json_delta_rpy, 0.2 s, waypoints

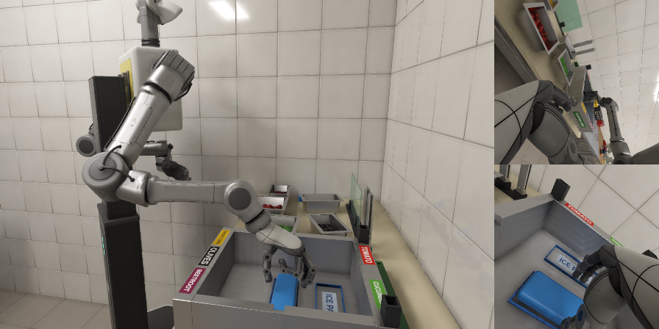R 166 -678 66, 1 0 -100, 74 -68 0, 67, tips 12 9 134, 25 92 136, 7 93 135, -11 43 71. L 98 -16 214, -55 -80 24, -68 59 43, 104, tips 9 10 133, 25 -112 135, 6 -113 135, -11 -113 131. Base. Camera -255 -1215 490, 49 84 -21, 86 -51 -1

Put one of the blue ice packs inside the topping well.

{"right": {"position": {"x": 0.7, "y": 0.7, "z": -8.8}, "thumb": {"thumb_x": 0.4, "thumb_y": -0.4, "thumb_z": 0.0}, "index": {"index_x": 0.0, "index_y": 0.2, "index_z": 0.0}, "middle": {"middle_x": 0.0, "middle_y": 0.2, "middle_z": 0.0}, "ring": {"ring_x": 0.0, "ring_y": 0.2, "ring_z": 0.0}}, "left": {"position": {"x": 0.1, "y": -0.1, "z": 0.0}, "rotation": {"roll": -0.1, "pitch": 0.1, "yaw": 0.0}, "thumb": {"thumb_x": 0.0, "thumb_y": -0.1, "thumb_z": 0.0}, "index": {"index_x": 0.0, "index_y": -0.1, "index_z": 0.0}, "middle": {"middle_x": 0.0, "middle_y": 0.1, "middle_z": 0.0}}}
